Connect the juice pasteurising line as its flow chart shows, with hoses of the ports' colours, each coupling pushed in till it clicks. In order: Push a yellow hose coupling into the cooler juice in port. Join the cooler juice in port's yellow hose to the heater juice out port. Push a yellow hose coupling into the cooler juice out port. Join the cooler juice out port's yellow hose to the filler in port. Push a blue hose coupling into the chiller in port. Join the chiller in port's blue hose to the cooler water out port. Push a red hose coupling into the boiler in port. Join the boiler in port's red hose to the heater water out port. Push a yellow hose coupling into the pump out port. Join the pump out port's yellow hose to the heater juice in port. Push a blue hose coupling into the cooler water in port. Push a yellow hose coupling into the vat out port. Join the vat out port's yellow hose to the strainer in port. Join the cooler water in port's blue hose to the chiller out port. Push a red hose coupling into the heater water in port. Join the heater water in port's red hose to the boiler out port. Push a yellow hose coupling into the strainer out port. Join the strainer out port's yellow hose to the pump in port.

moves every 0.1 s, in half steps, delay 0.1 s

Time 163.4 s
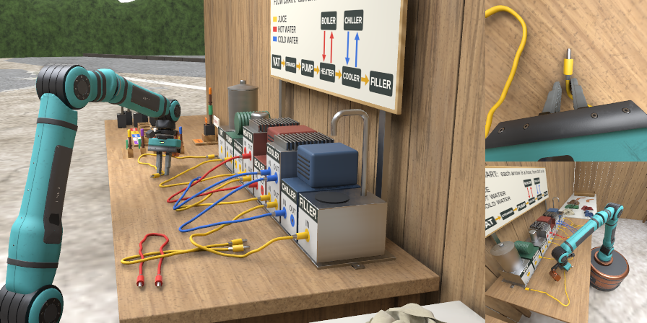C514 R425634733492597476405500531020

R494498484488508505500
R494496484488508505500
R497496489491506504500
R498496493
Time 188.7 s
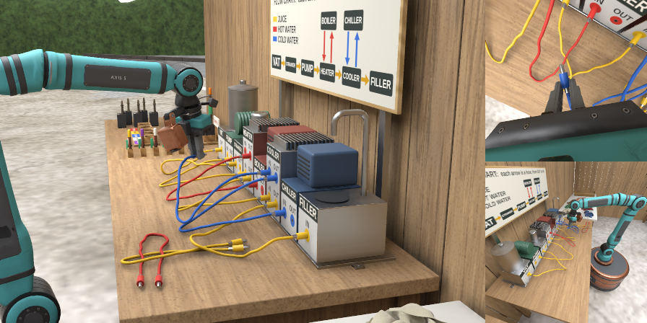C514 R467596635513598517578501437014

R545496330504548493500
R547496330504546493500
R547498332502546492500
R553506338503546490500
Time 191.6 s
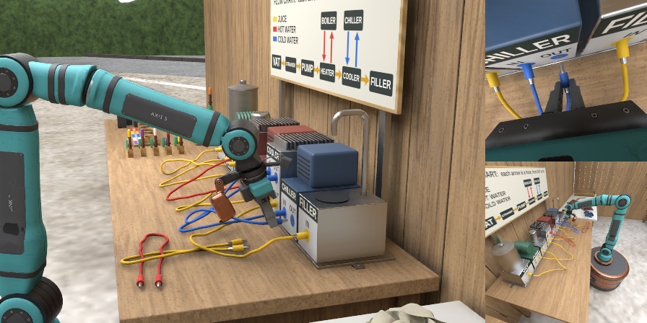C514 R517623574533594508524500403014

R511498505
R517498507500502500500
R519498505
R519498505
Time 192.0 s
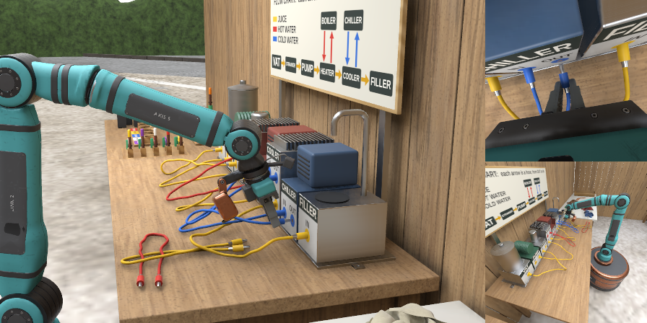C514 R519623574533594508523500403014

R515498504
hold
R504496501
hold
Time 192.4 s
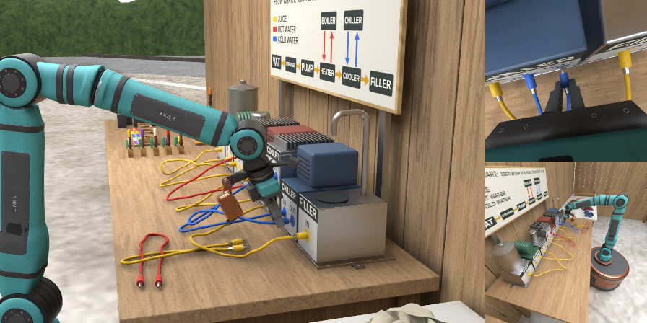C514 R521624575532594508523500403014

hold
R512496503
R519496505
R525496507
R525496507502500494500
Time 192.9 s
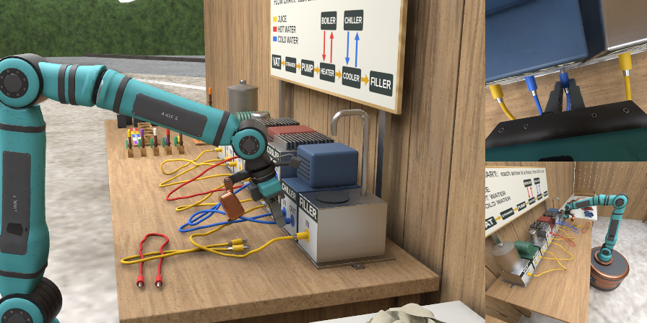C514 R522624575532595508523500403014

R527496508
R529496506
R529496506501502490500
R524498505
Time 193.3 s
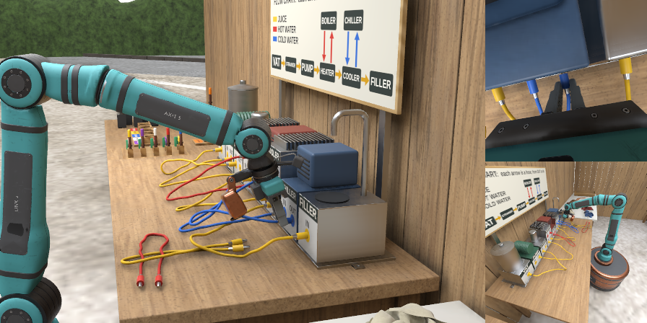C514 R524623576532595508523501403015

R512498503500502494500
R504498501
R494498498501500498500
R488498497
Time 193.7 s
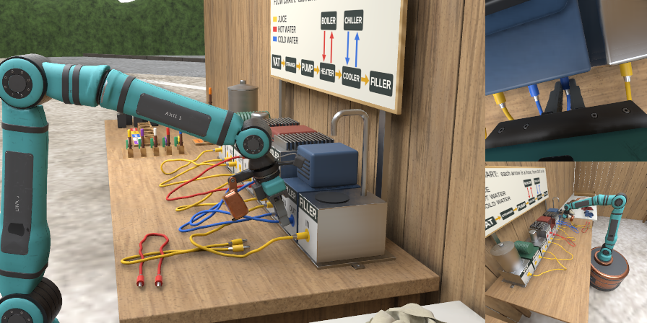C514 R524623576533594508523500403014

R488498497
R488498497
hold
hold
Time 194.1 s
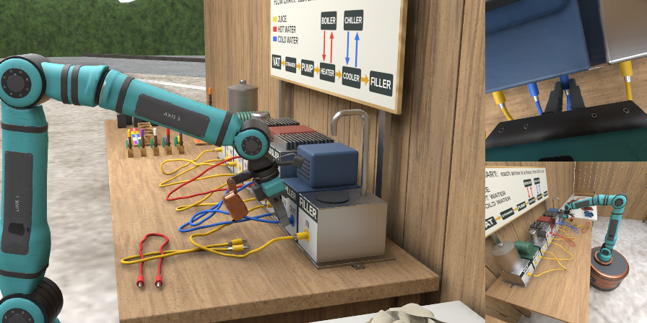C514 R524623576534594508523500403014

R496496499500500500500 B500500500
hold
hold
hold
R498498499
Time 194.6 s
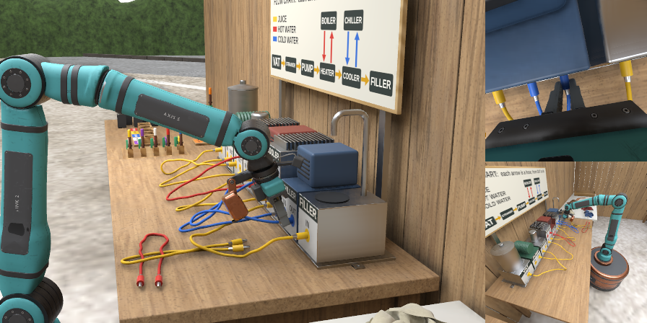C514 R524623576534594509523500403014

hold
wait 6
R498498499500500500511
hold
hold
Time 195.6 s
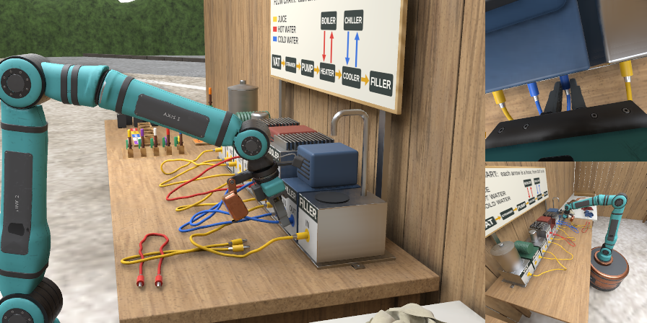C514 R524624576534594509523501403025

hold
R498496501
R492488500
R485478496498500501500
R477460492498498501500
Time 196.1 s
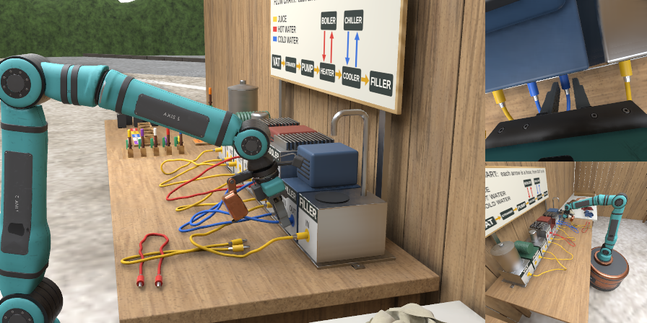C514 R524622575534594509523500403025

R474446491499492502500
R465442484499470502500
R456448477499444502500
R448464469499418502500
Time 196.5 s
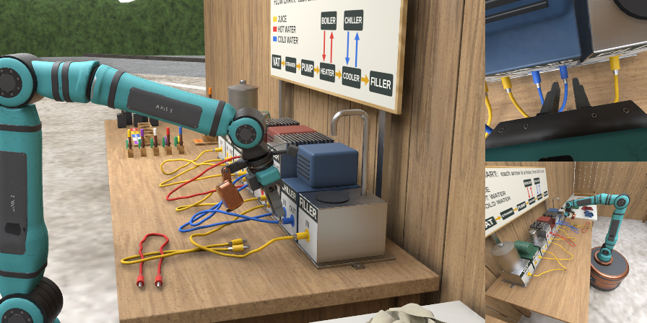C514 R518614573531594512536500407025

R443476465500402500500
R440486462500390500500
R435490459500382500500
R433492456498374499500
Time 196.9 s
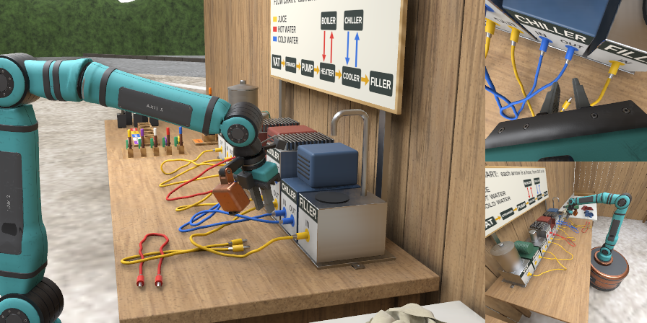C514 R509611567519594527582500443025

R429492455498370499500
R427492455498366499500
R427492455500364500500
R428492453500364500500
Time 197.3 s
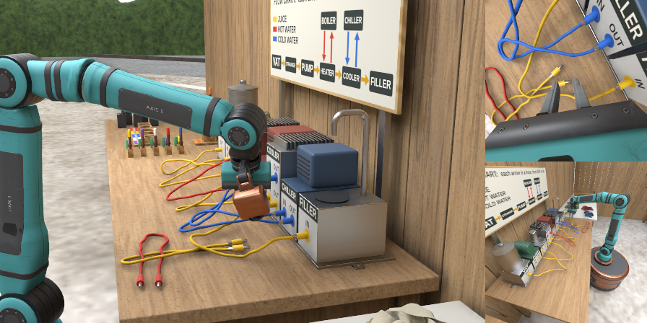C514 R498611559496595532599499513025

R426492452500364500500
R426494454498364499500
R426496454498364499500
R427498455498364499500
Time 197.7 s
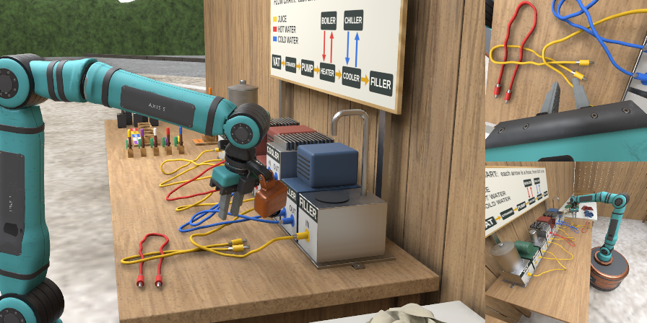C514 R486610552476595520562499579025

R428500453498364499500
R426502452500364500500
R426504452500364500500
R426508454500364500500
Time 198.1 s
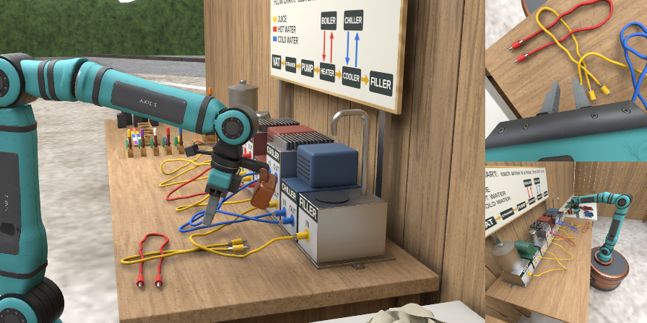C514 R475611544470595498490499599025

R427512455500364500500
R427516455500364500500
R428520453500364500500
R428528453501366498500
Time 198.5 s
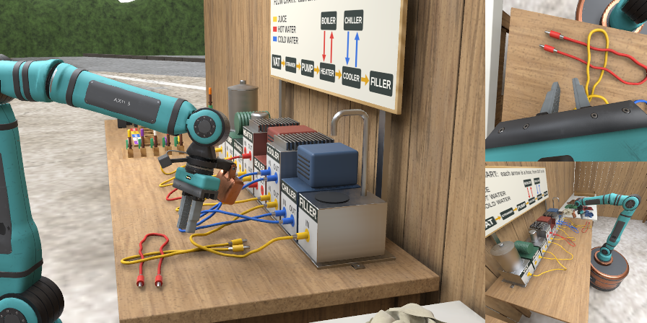C514 R463614536480595478423499564025

R429536455501370498500
R438540462500386500500
R450536470498410499500
R467528478498438499500
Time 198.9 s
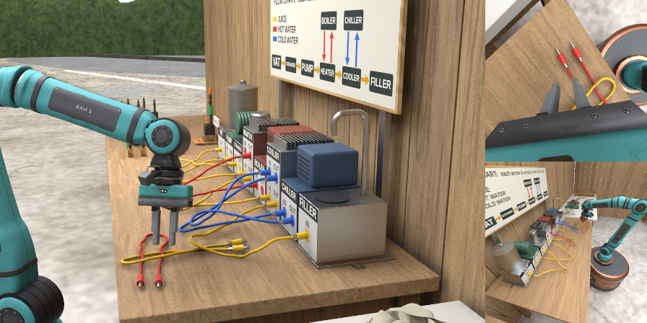C514 R454619530497596471400500509025

R480516488500466500500
hold
hold
R498498499
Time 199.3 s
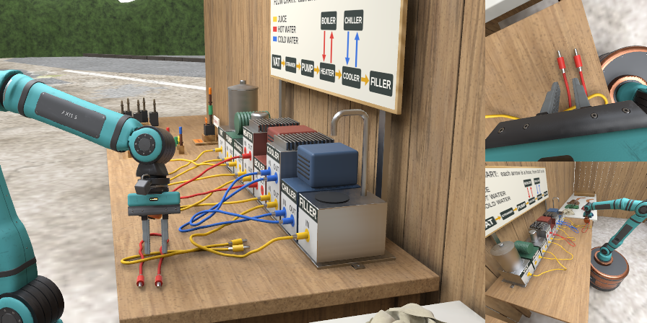C514 R451622528503596471401500488025

hold
R498500499500500500493
R502514492
R506532485498498499500
R508548479
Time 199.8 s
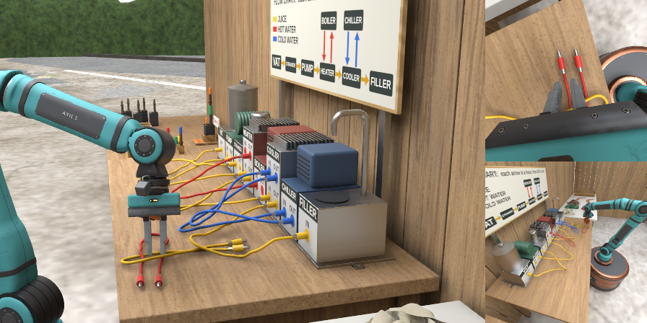C514 R451624527503596471401500488018

R506554479
R503548482
R501538488
R500522492
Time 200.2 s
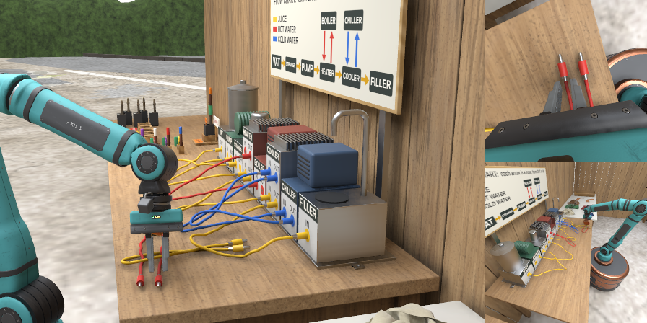C514 R452633524503595470401500487018

hold
hold
R498500499
hold
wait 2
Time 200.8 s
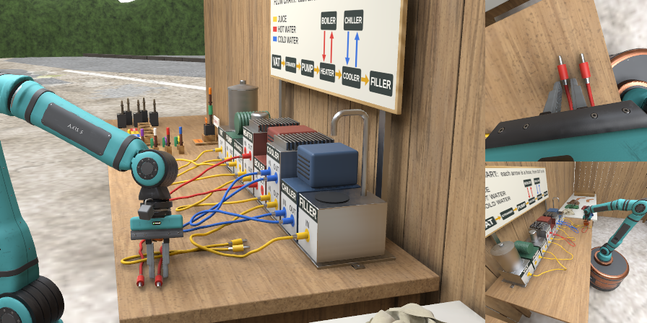C514 R452634524503595470401500487018

R498498499500500500482
hold
hold
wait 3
R498486501
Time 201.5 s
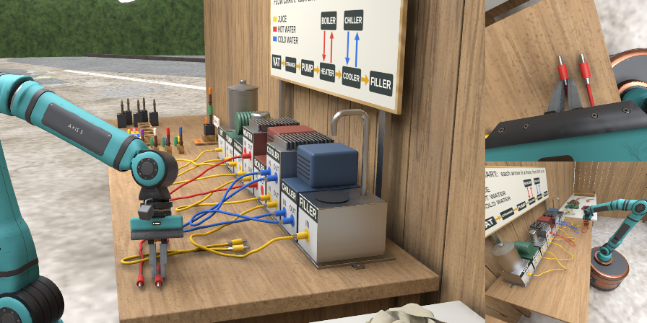C514 R452634523503595470401500487008

R498468501500498500500
R498436501501494498500
R497406503500488500500
R496374505500480500500
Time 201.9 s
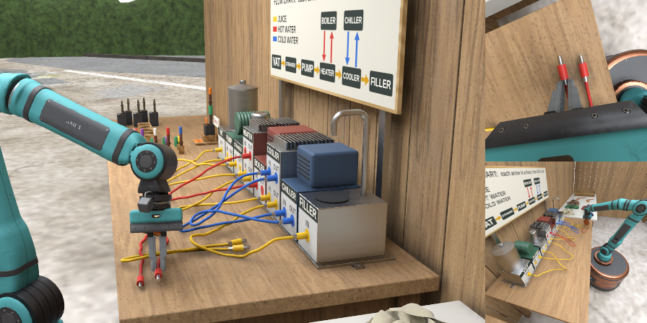C514 R452626524505595471401500484008

R494356513498472499500
R493354531498468499500
R493362556498464499500
R496384588500462500500
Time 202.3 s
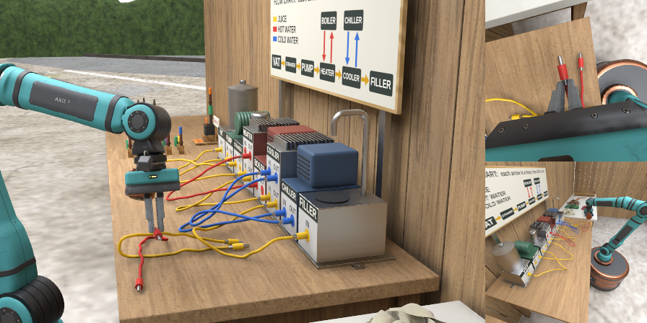C514 R452603528509595471405500468008

R498408618500460500500
R499428639501460498500
R500440649501460498500
R500448656502460499500
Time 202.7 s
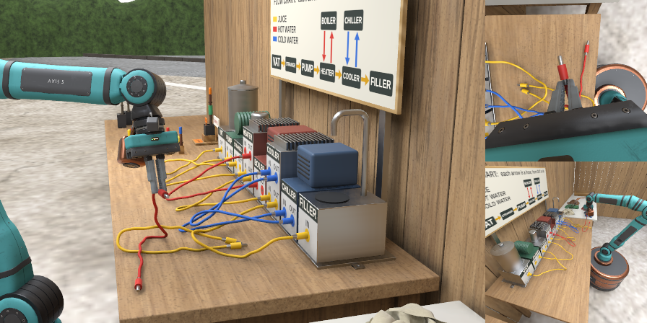C514 R452591545515595472413499450008

R502450658502460501500
R502452658502460501500
R502452658502460501500
R502452658502460501500
